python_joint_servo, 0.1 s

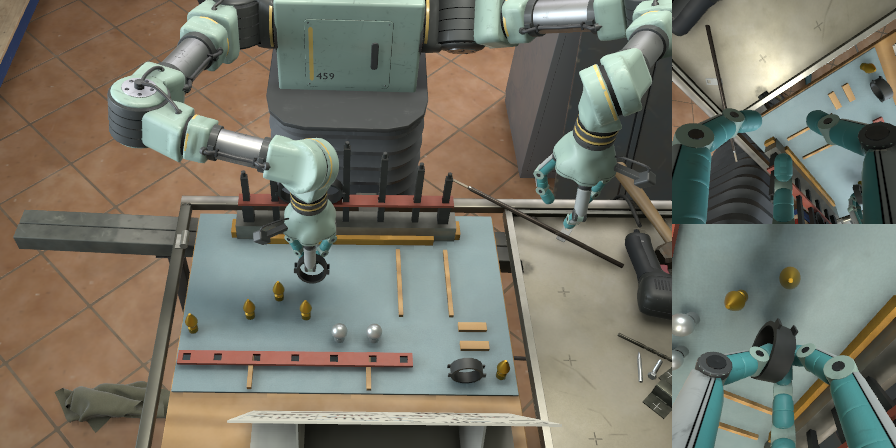R joints 102 21 -100 103 -111 99 48, 466 -51 108, 0 0 -100, -100 -3 0, 1, tips 0 -13 146, 7 3 147, -5 2 146. L joints 137 53 -123 93 -102 116 -8, 469 360 274, 0 -1 -100, 100 -4 0, 46, tips 0 31 147, 27 -16 147, -26 -16 146. Torso joints 386. Base. Camera 1276 20 1186, -64 -2 -77, -4 100 0
right.servo_j([1.780, 0.368, -1.737, 1.801, -1.934, 1.725, 0.845])
right.gripper.move(0.001)
right.move_thumb(0.000, -0.013, 0.146)
right.move_index(0.007, 0.003, 0.147)
right.move_middle(-0.005, 0.002, 0.146)
left.servo_j([2.383, 0.917, -2.140, 1.626, -1.783, 2.032, -0.132])
left.gripper.move(0.046)
left.move_thumb(0.000, 0.031, 0.147)
left.move_index(0.027, -0.016, 0.147)
left.move_middle(-0.026, -0.016, 0.146)
torso.move(0.386)
base.move(0.000, 0.000, 0.000)

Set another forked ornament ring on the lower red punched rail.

right.servo_j([1.891, 0.349, -1.681, 1.803, -1.851, 1.815, 0.825])
right.gripper.move(0.000)
right.move_thumb(0.000, -0.012, 0.145)
right.move_index(0.003, 0.002, 0.144)
right.move_middle(0.000, 0.000, 0.144)
left.move_index(0.026, -0.016, 0.146)
